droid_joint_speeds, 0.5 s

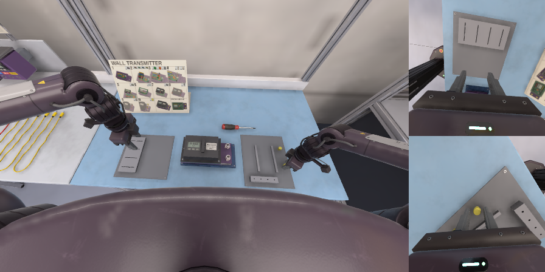R joints 83 82 -121 106 -53 -11 63, 335 -413 26, 0 0 -100, -75 67 0, 30. L joints 106 69 -115 122 -78 0 53, 384 288 185, 0 0 -100, 100 1 0, 50. Torso joints 865. Base. Head 0 60. Camera 121 -1 693, 49 0 -87, 0 -100 0

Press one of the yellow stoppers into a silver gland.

[-0.01, -0.01, 0.00, -0.02, 0.01, 0.01, 0.00, 1.00, 0.00, 0.00, 0.00, 0.00, 0.00, 0.00, 0.00, 0.55, 0.000, 0.000, 0.000, 0.000, 0.00, 0.00]
